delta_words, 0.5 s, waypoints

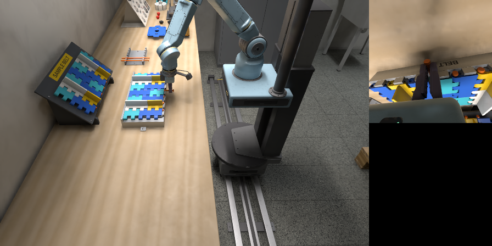R -73 688 973, 0 100 0, 2 0 -100, 6. Base. Camera 738, -1 68 73, 100 1 0

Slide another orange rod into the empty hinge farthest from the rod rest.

R left 13 tipaway 0 close 6 B500500500
